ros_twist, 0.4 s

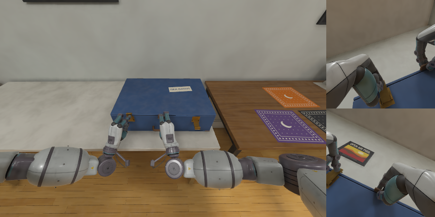R 647 6 151, 96 17 -22, 22 0 98, 3, tips 21 49 152, 28 72 154, 5 73 155. L 650 193 156, 96 -29 -3, -3 0 -100, 0, tips 30 -54 100, 26 -58 153, 8 -54 93. Base. Head 0 43. Camera 200 0 641, 73 0 -68, 0 -100 0

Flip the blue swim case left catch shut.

right_twist: {linear: {x: 0.006, y: 0.000, z: 0.005}, angular: {x: 0.00, y: 0.00, z: 0.00}}
right_gripper: {position: 0.000}
right_thumb: {thumb_x: -0.015, thumb_y: -0.066, thumb_z: 0.028}
right_index: {index_x: -0.002, index_y: 0.041, index_z: 0.016}
right_middle: {middle_x: -0.002, middle_y: 0.031, middle_z: 0.013}
left_twist: {linear: {x: -0.014, y: 0.001, z: 0.000}, angular: {x: 0.00, y: 0.00, z: 0.00}}
left_gripper: {position: 0.000}
left_thumb: {thumb_x: 0.000, thumb_y: 0.000, thumb_z: 0.000}
left_index: {index_x: 0.001, index_y: 0.003, index_z: -0.001}
left_middle: {middle_x: 0.000, middle_y: 0.000, middle_z: 0.000}
cmd_vel: {linear: {x: 0.000, y: 0.000}, angular: {z: 0.000}}
head: {pan: 0.00, tilt: 0.00}
